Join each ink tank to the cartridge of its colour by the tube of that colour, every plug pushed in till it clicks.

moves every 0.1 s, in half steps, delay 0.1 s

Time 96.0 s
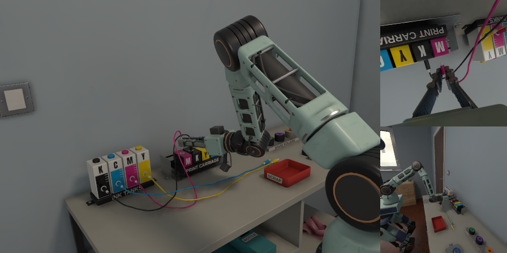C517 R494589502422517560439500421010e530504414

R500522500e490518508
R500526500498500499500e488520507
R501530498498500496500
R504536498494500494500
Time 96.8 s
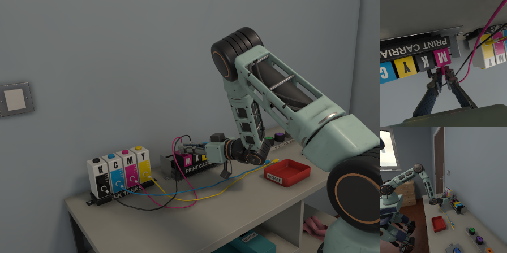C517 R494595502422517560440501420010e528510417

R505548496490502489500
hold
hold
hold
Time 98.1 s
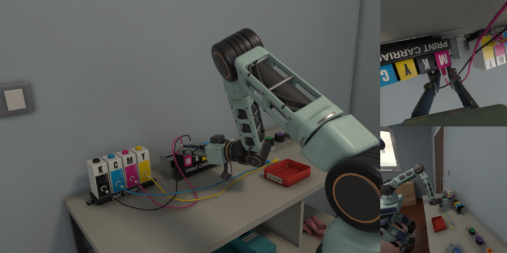C517 R494596502422516560439501420021e529510418

R500498500500500500504
R505498496
R514498490
R530494479500498496500e503488495
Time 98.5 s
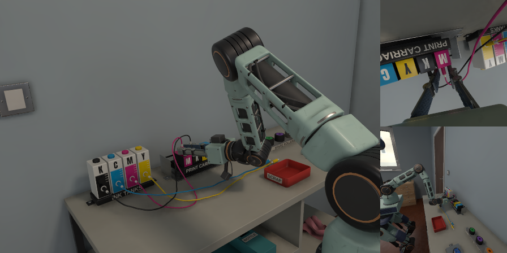C517 R495596501422516560439501420026e529509417

R547490471500494488500e508480491
R559488474501488479500
R570486483501482472500
R570488497499476464500
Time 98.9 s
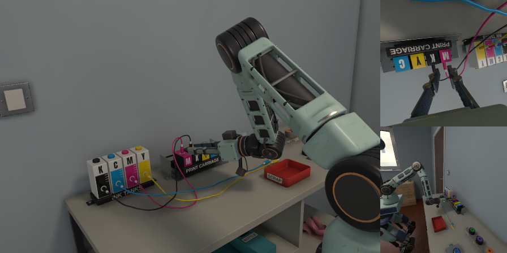C517 R505594496420525555445508417026e531505416

R569488511499474457500
R568490520500472455500e509490496
R570494521500472455500e502502504
R570500521500472455500e502508508
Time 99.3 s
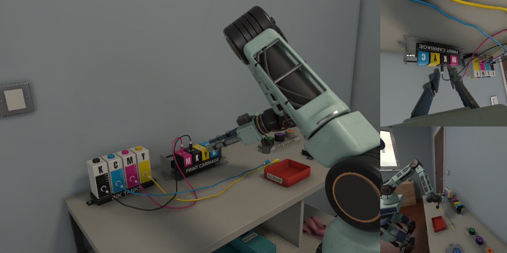C517 R521591498423550539467522408025e535500414

R571500522501472453500e502512511
R571502522501474453500e500516512
R570502521501474453500e498522515
R570502521500474455500
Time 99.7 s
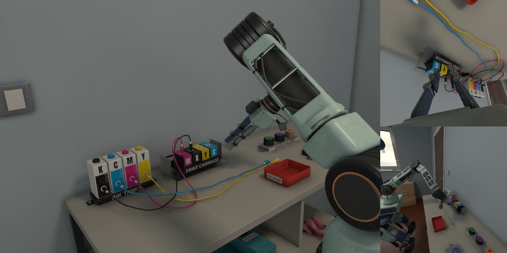C517 R536591502438574525496528404025e536503417

R571504522501474453500
R571506522501472453500
R568510520500472455500
R570518521500474455500e490540520
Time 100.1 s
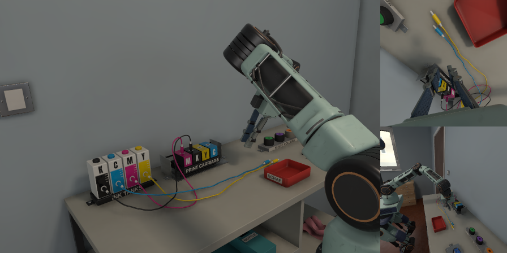C517 R554592507466593513529523407026e536510422

R568522520501474453500e485540516
R565526520501474453500e483540513
R563526521502474456500e481542512
R558528518500476462500
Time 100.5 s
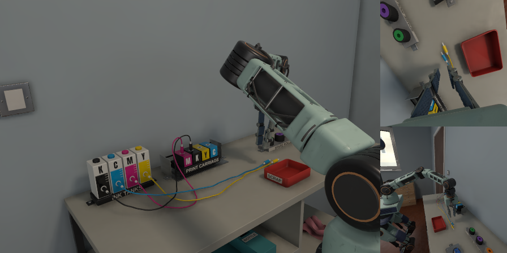C517 R568598512497600510552510415026e533519425

R545524515500482469500
R530520509501488479500
R516514505501492487500
R506506502
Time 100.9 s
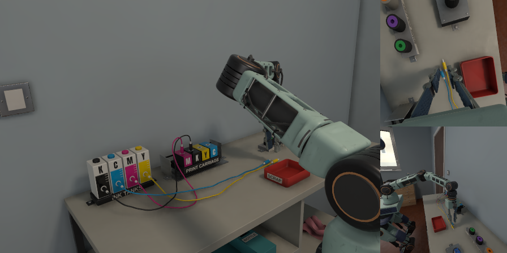C517 R575602514512599510562500421026e531524426

hold
hold
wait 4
R505510503500500500495
R510522506
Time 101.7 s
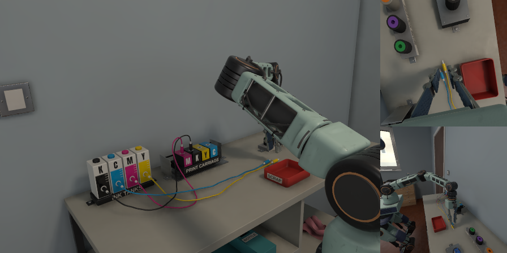C517 R576602514513599511562500422026e531525426

R512534510
R512540510
R509538508
R505532503
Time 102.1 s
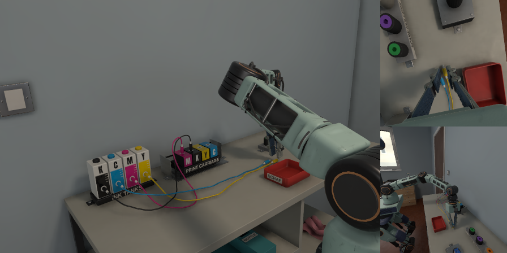C517 R578610516513599510562500422021e533528429

R500520500e493514500
R498512499
R493506496
R491502492
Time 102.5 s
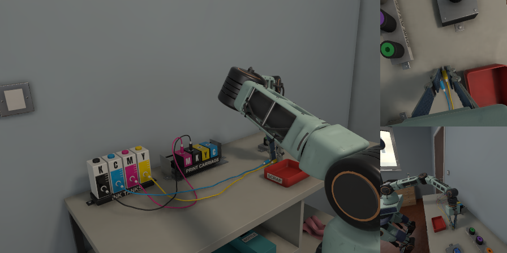C517 R578614516513599510562500422021e533531429

R488500490
R488500490
R490500494
R495502497
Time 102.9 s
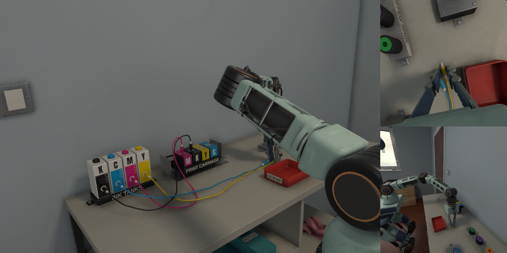C517 R576614514513599511562500422020e530530428

R499502497
hold
hold
R500502500500500500480
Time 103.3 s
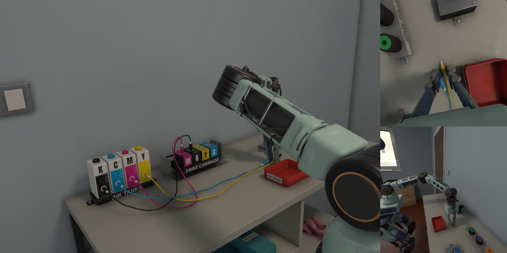C517 R575614514513599511562500422020e529530427

hold
hold
hold
hold
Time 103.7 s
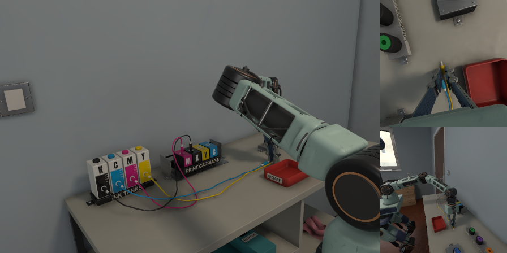C517 R575614514513599511562500422011e529530427

hold
hold
hold
R500492500
R496482500501502503500
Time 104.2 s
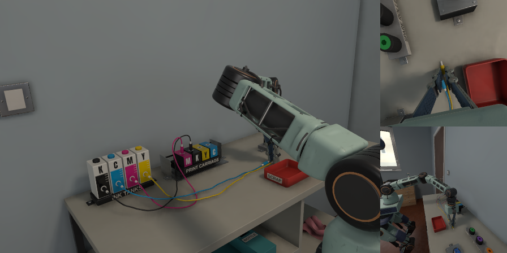C517 R575614514513599511562500422010e529530427

R487464499500508514500
R476452497501514524500
R464442496499522535500
R451440495498526544500e539458499
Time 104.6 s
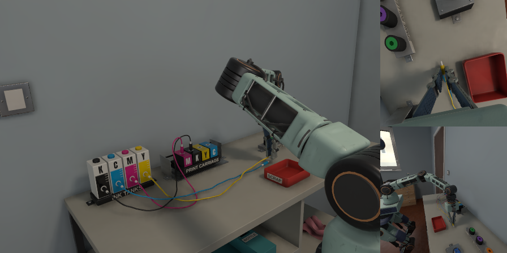C517 R573607513505599511557506418010e532524427

R443442492498528548500e535458496
R437450491499528549500e529458492
R432454492499530549500e522460488
R427458492498530551500e515462484
